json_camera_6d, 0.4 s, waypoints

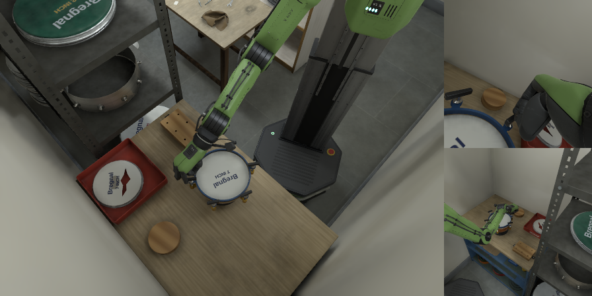R -114 104 1009, -14 65 74, -75 42 -51, 0, tips 21 44 80, 17 52 126, 6 43 75, -10 40 66. Base. Camera 1116, 0 -46 -89
{"arm": {"position": [-0.114, 0.104, 1.009], "rotation": [0.648, 0.628, -0.432, -0.749, 0.422, -0.511], "gripper": 0.000, "thumb": [0.021, 0.044, 0.080], "index": [0.017, 0.052, 0.126], "middle": [0.006, 0.043, 0.075], "ring": [-0.010, 0.040, 0.066]}, "base": [0.000, 0.000, 0.000]}

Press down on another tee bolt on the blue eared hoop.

{"arm": {"position": [-0.116, 0.101, 1.013], "rotation": [0.646, 0.636, -0.423, -0.750, 0.425, -0.506], "gripper": 0.000, "thumb": [0.022, 0.044, 0.081], "index": [0.016, 0.048, 0.124], "middle": [0.006, 0.044, 0.075], "ring": [-0.010, 0.040, 0.066]}, "base": [0.000, 0.000, -0.001]}
